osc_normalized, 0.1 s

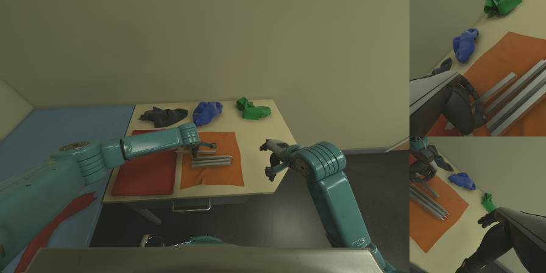R 382 -223 953, 0 0 -100, 100 0 0, 96, tips 15 -12 123, 21 106 124, 4 106 125. L 493 43 837, -19 -1 -98, -98 -6 19, 3, tips 17 -33 107, 18 -58 107, 7 -45 62. Base. Head 0 52. Camera 121 0 1428, 62 0 -78, 0 -100 0

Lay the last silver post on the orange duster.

[0.000, 0.000, 0.000, 0.000, 0.000, 0.000, -1.00, 0.000, 0.000, 0.000, 0.000, 0.000, 0.000, 0.000, 0.000, 0.000, -0.019, -0.072, -0.002, 0.000, 0.018, 0.002, 1.00, 0.000, 0.000, 0.000, 0.000, 0.000, 0.000, 0.000, 0.000, 0.000, 0.000, 0.000, 0.000, 0.000, 0.000]
